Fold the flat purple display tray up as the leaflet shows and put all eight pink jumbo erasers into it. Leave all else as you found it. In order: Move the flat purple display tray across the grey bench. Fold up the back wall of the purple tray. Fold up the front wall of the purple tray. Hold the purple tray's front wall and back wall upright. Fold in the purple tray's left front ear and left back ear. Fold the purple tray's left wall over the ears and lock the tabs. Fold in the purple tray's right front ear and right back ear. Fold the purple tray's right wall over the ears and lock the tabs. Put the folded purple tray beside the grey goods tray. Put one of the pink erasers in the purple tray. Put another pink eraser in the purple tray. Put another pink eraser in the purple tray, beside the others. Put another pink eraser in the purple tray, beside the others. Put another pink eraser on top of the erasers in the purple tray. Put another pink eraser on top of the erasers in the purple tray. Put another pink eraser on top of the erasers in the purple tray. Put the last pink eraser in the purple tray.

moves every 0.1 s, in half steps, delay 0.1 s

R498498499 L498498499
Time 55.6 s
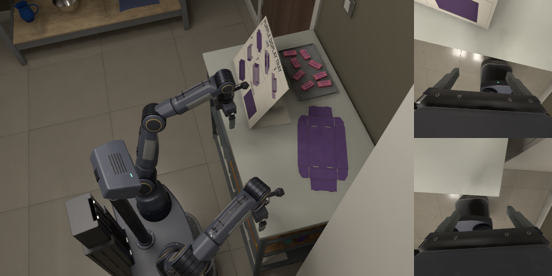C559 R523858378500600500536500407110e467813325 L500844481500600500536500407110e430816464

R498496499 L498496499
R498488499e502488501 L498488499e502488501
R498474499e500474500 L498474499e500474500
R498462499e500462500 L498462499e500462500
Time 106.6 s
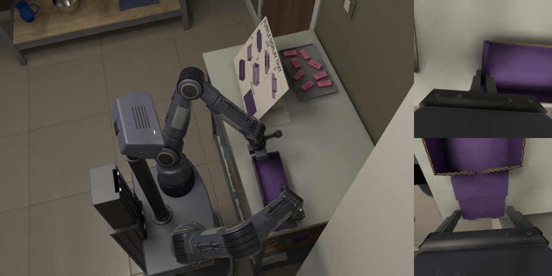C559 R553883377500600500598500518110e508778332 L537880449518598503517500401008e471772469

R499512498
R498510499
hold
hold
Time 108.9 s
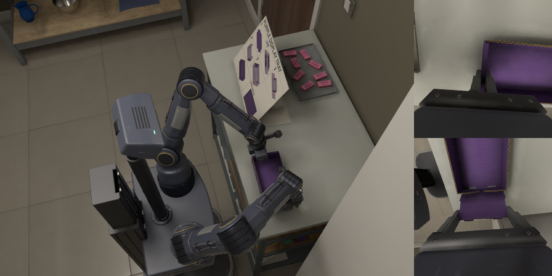C559 R551866390499600499598501517104e505775336 L537880450518598503517500401008e470772469

R491494531
hold
hold
hold
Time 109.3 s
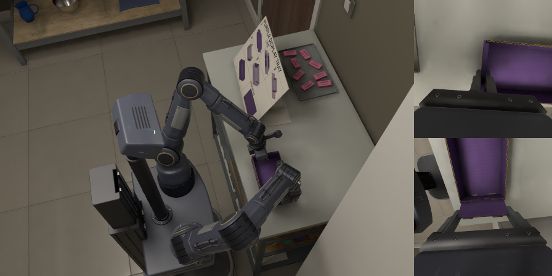C559 R550866393499600499599501517103e506775338 L537880450518598503517500401008e470772469

R498498499500500500500
hold
hold
hold
R498498499500500500500
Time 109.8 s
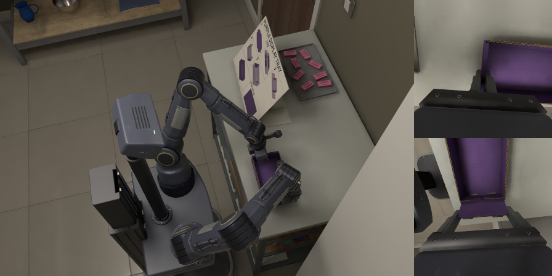C559 R550866393499600498599501517103e506775338 L537880450518598503517500401008e470772469

hold
hold
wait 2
R498500501500500500510
hold
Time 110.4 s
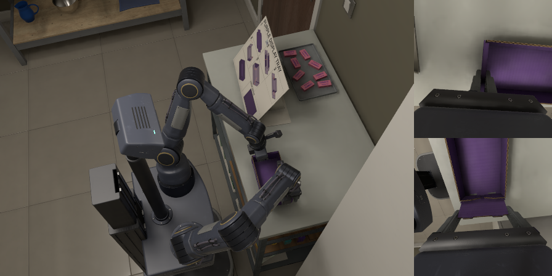C559 R550866393499600498599501517103e506775338 L537880450518598503517500401008e470772469

hold
hold
R500492494503506497460
R501480484507516492460
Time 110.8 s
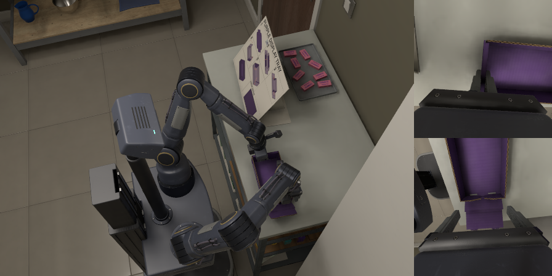C559 R550865393500600499599500516110e505775338 L537880450518598503517500401008e470772469

R496476470508526488460
R494484457505532489500
R492492448505536491500
R493494446505536489460
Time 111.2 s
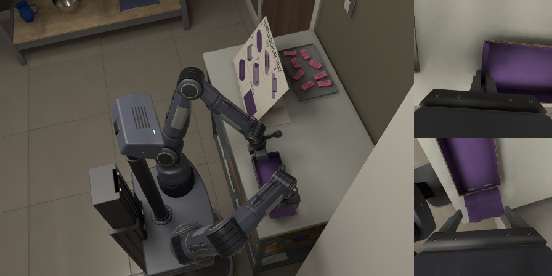C559 R549862386508600502600493497091e498772333 L537880450518598503517500401008e471772469

R492496450505534489460
R492502450505536489462
R493510452507536492500
R494518457507534490500
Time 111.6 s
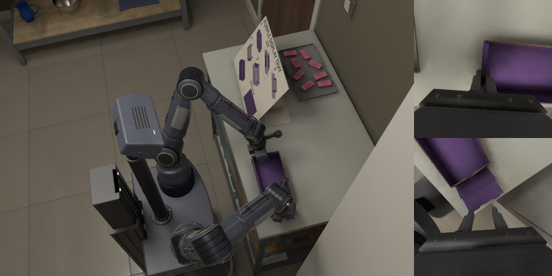C559 R548862374517599504593485467032e485769326 L537880450518598503517500401008e471772469

R494526465507536490500
R492532479509536492500
R492534491510536495504
R493528502509534496500
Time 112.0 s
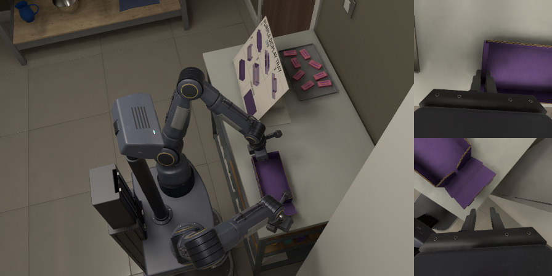C559 R547869369524597504580483443032e483769325 L537880450518598503517500401008e471772469

R496516513509534496500
R501500525509534496500
R503486532508534500518
R508478536510534503500
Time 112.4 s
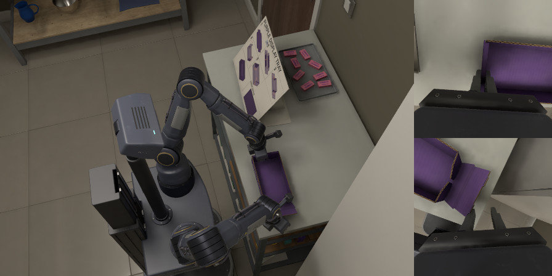C559 R547870373526596504563486423049e484769327 L537880450518598503517500401008e471772469

R512476539509536505507
R514478539507536506500
R512480543506536508500
R511480547505536510500
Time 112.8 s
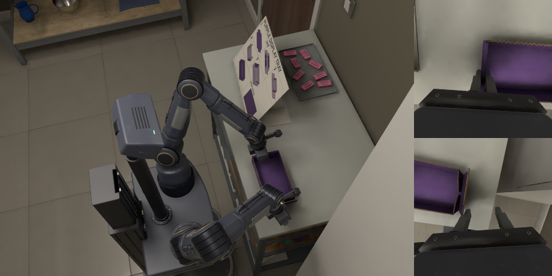C559 R550865381523597504542494409056e489769330 L538880450518598503519500402009e471772469

R503486553505536510500
R497496560506534508500
R491512558505524506500
R491526554503512503500
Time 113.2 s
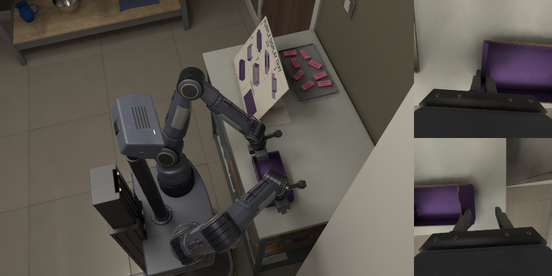C559 R550865393517599502520499402056e496770338 L538880450518598503518500402008e471772469

R494538542502504501494 L496504499
R495544532
R494546519500500500486
R495544511
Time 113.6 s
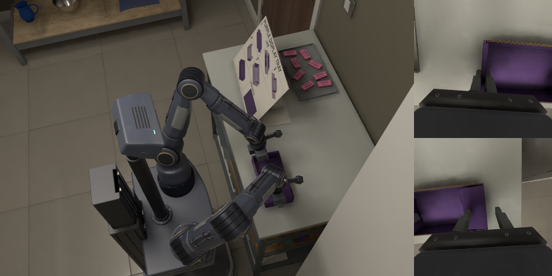C559 R549873400517599502518500402052e501772345 L538880450518598503518500402008e471772469

R499540502501500498486
R504532493
R506520487500500500486
R504508487
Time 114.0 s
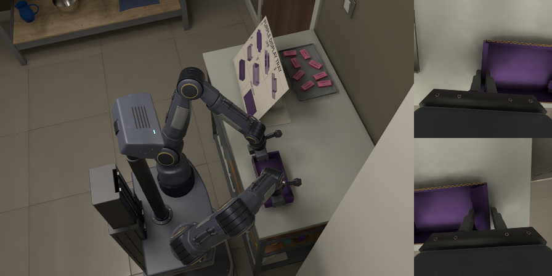C559 R549880400517599503518500402025e504774348 L538880450518598503518500402008e471772469

R501500490500500500489
R501500490
hold
hold
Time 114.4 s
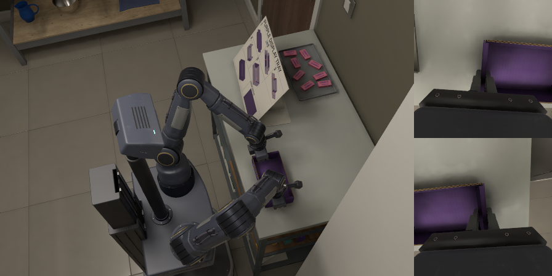C559 R549880399517599504517501402017e504774346 L538880449518598503518500402008e471772469

R500500492496500499492
R500500494496500499492
R501502496498500499494
R500506500498500499495
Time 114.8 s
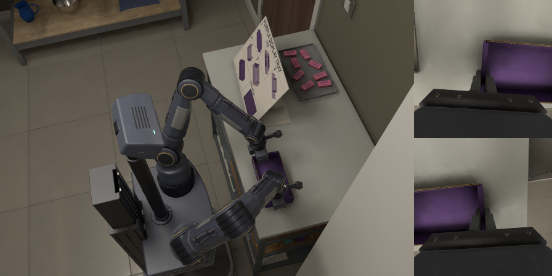C559 R550880398517599504518501402009e504774346 L538880449518598503518500402008e471772469

R500508500
R500512500
R500516500
R500520500
R500526500
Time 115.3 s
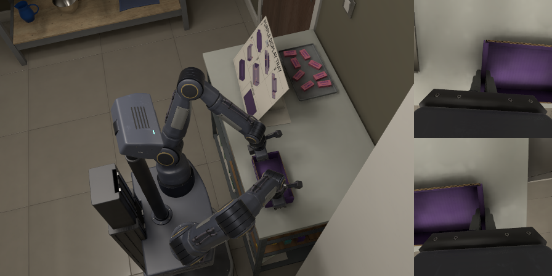C559 R550880398517599503518500402008e504774347 L538880449518598503518500402008e471772469

R500528500
R500532500
hold
hold
R500520500
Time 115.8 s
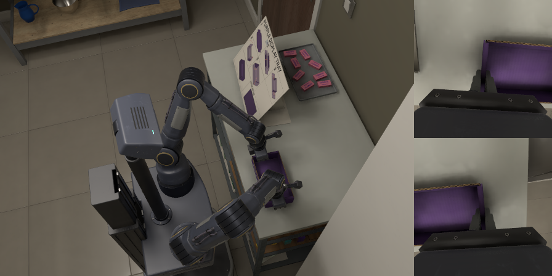C559 R550880398518598503518499402009e504774347 L538880449518598503518500402008e471772469

R500508500
R499506502
hold
hold
hold
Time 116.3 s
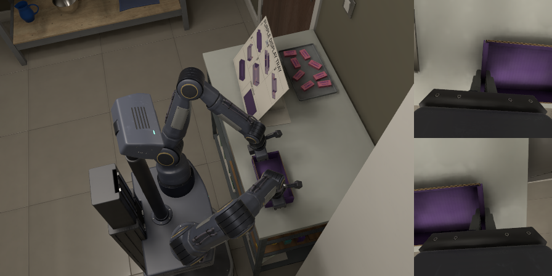C559 R550880398517598503518500402009e504774347 L538880449518598503518500402008e471772469

R500506500
R500508500
R500512500
R500516500
R500520500
R500524500
R500528500
R500530500
R500532500
hold
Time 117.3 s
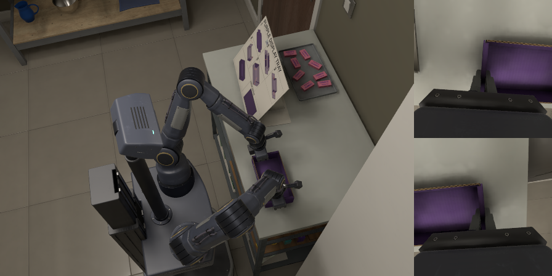C559 R550880398518598503518499402009e504774347 L538880449518598503518500402008e471772469

hold
R500500500500500500500
hold
hold
hold
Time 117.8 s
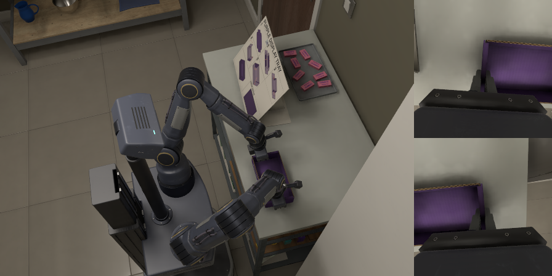C559 R550880398518598503518499402009e504774347 L538880449518598503518500402008e470772469

hold
R498498499
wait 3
R498500499500500500515
R500496500 L499502498500500500500
R504480501499500502500
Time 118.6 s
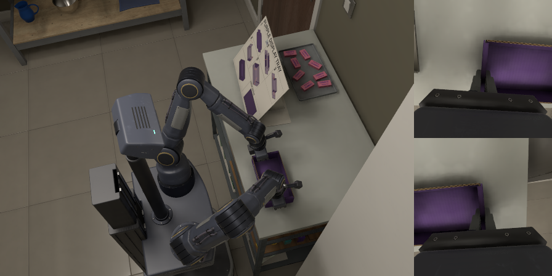C559 R550880398518598503518500402010e504774346 L538880449518598503518500402008e471772469

R508462502499498502500
R506452500
R501450496
R501468488
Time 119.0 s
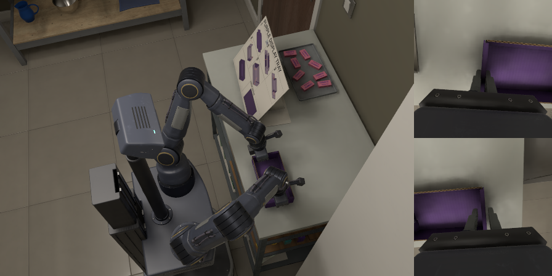C559 R551872399517599503519500402024e500772343 L538880449518598503518500402008e471772469

R504492478
R503514482
R500526492
R498522499
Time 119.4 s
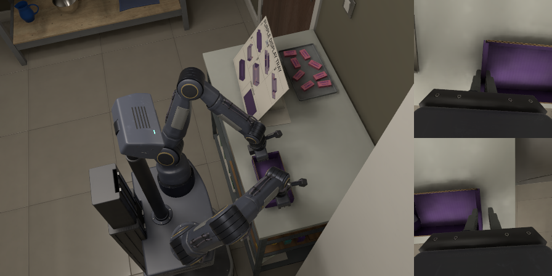C559 R552871396517599503519500402024e500772342 L538880449518598503518500402008e471772469

R499516498
R499516498
hold
hold
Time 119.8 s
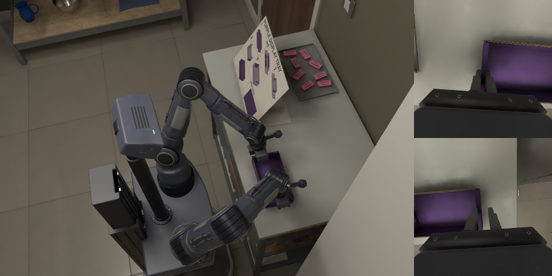C559 R552872396517598504519501402023e500772342 L538880449518598503518500402008e471772469

hold
R499496496498500499517
R498476493
R499448481499500502500 L498500499
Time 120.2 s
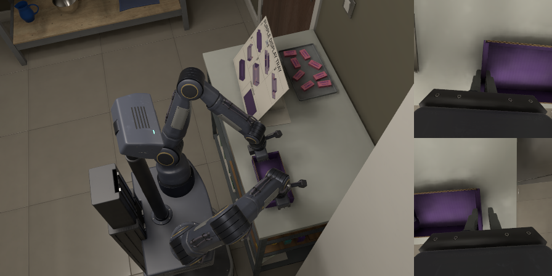C559 R552871395517599504519500402024e500772342 L538880449518598503518500402008e471772469

R500428465499500504532 L498496501
R489428445498500506500 L498478501
R473440436498500508500 L498456499
R456460429497498510500 L499442498
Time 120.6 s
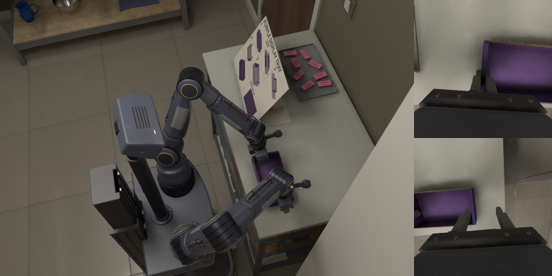C559 R551859388514599503519500402060e493770335 L538878449518598503518500402008e469772469

R443478425497498510500 L496440499
R435488423497498510500 L484440499
R437490423497498510500 L467448499
R437490423497498512500 L440464497500498500500
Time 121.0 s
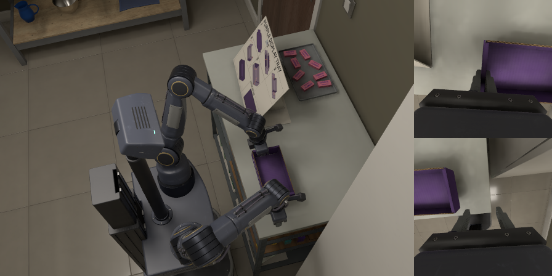C559 R539852371507600501521500402060e475768323 L536865449518598503518500402008e458769471

R441492431497498510500 L416486494500496500500
R454494449498498508500 L406496493
R472496469 L410498495500496500500
R487498486 L430498496
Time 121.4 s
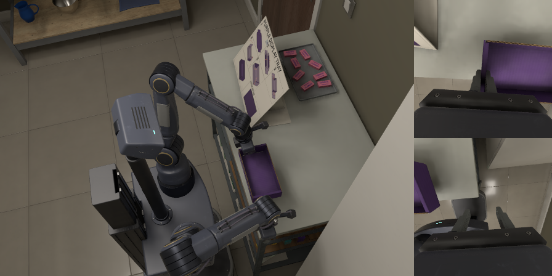C559 R529851359501600500522500403060e465769319 L521861448519598504520500402008e446768473

R494498492499500502500 L449500498
L471500498
R500500500
L496500499
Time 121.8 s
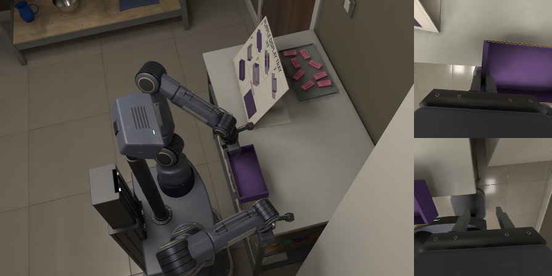C559 R527851357500600500523500403060e463769318 L510861448519598504521500402008e435768475

hold
hold
L500498500
E502500
E515501
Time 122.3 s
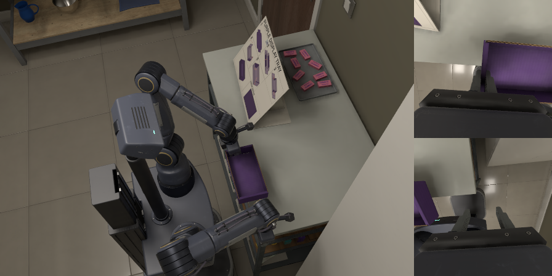C559 R527851357500600500523500403060e464769318 L510861448518598504521500402008e435768475

E541504
E573507
E606510
E631512
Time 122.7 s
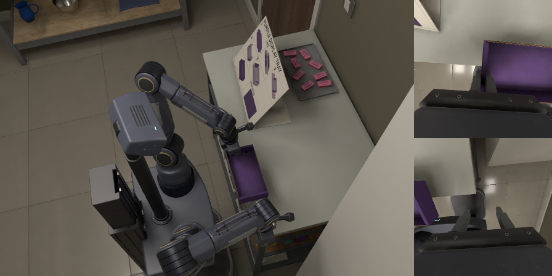C559 R527851357500600500523500403060e464769318 L510861448518598504521500402008e435768475

E647514
E653515
E646514
E628512
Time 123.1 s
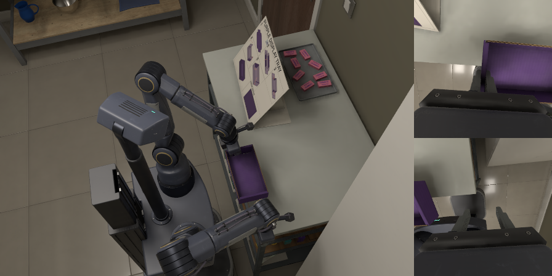C559 R527851357500600500523500403060e464769318 L510861448518598504521500402008e435768475

E602509
E568506
hold
hold
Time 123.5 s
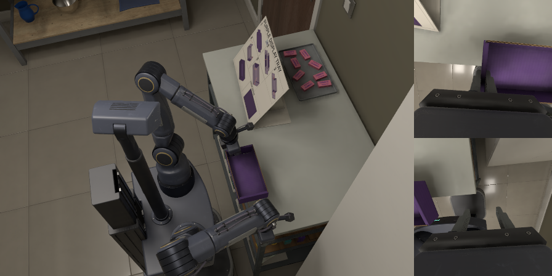C559 R527851357500600500523500403060e464769318 L510861448518598504521500402008e435768475

hold
hold
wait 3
R498496500 L498494500
R498486500e500488500 L498484500e498488500
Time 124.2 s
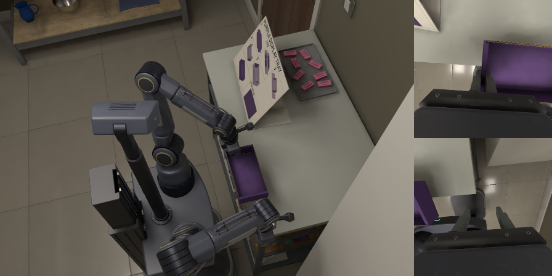C559 R527851357500600500523500403060e464769318 L510861448518598504521500402008e435768475

R498470500e500470500 L498472500e500472500
R498458500e500458500 L498458500e500460500
R498450500e498458500 L498450500e496458500
R498446500e498458498 L498446500e494458500
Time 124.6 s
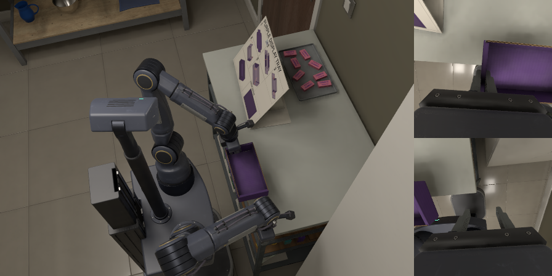C559 R527844357500600500523500403060e463762318 L509854448518598504521500402008e435761475

R498450500e498458500 L498452500e498458500
R498456500e500458500 L500456500e500458500
R500458500e500458500 L500458500e500458500
R500460500e502458500 L498458498e500458500
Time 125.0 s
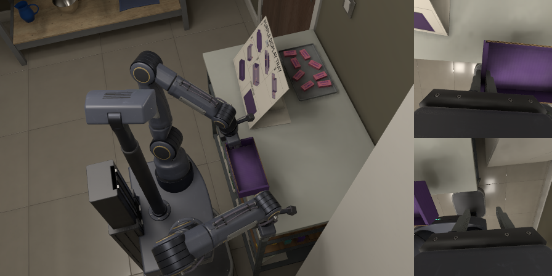C559 R527833357500600500523500403060e463753318 L510844448518598504521500402008e434752475

R498460500e500458500 L498460498e500458500
R498458500e500458500 L498458500e500458500
R498458500e500458500 L498458500e500458500
R498458500e500458500 L498458500e500458500
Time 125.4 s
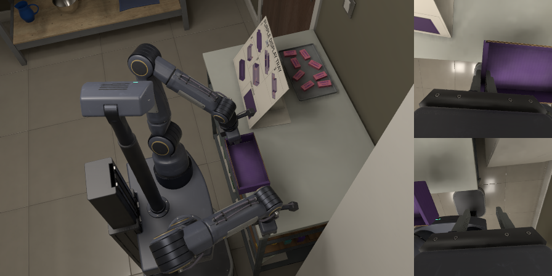C559 R527825357500600500523500403060e463744318 L509835448518598504521500402008e434743475

R498460498e500458500 L498460500e500458500
R498468498e502458502 L498466500e504458500
R498480500e504468502 L498478500e506468500
L498494500
